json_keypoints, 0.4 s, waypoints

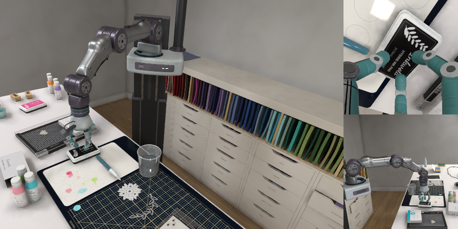R 533 -185 56, 4 -2 -100, -70 -71 -2, 33, tips 0 -22 123, 19 11 123, -21 12 124. Camera 1231 112 597, -87 2 -49, -2 100 8
{"arm": {"points": [528.4, -182.9, 176.3, 551.9, -166.2, 56.8, 514.9, -203.6, 55.9], "thumb": [0.0, -22.2, 123.2], "index": [19.2, 11.1, 122.9], "middle": [-21.3, 12.3, 123.6]}}

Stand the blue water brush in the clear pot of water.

{"arm": {"points": [526.8, -146.9, 196.0, 551.2, -128.1, 77.2, 535.7, -177.2, 77.4], "thumb": [0.0, -21.7, 122.6], "index": [19.9, 11.3, 122.9], "middle": [-20.6, 11.7, 123.0]}}
